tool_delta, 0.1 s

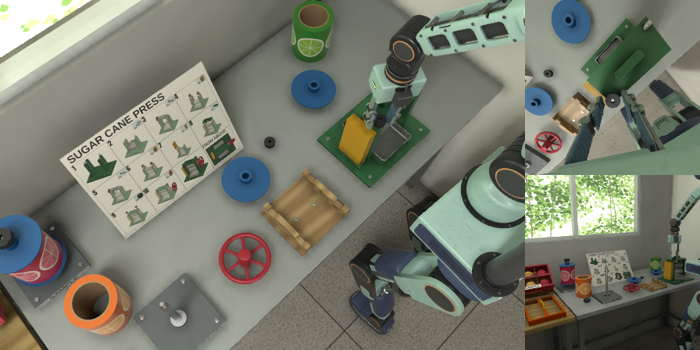R 272 987 585, 0 100 1, 97 0 22, 40. Base. Camera 1982, 0 91 41, 100 1 0

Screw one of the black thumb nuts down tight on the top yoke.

R500500500500500501484 B500500500
